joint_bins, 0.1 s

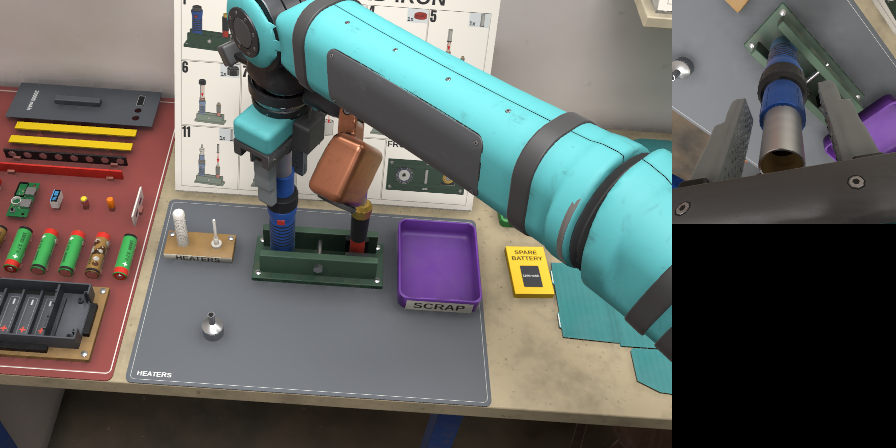R joints -2 13 85 0 81 163, 793 29 160, 0 0 -100, 33 -95 0, 50. Camera 291 373 814, 49 -42 -77, -60 -80 5

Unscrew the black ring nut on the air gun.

128 128 129 128 127 128 115
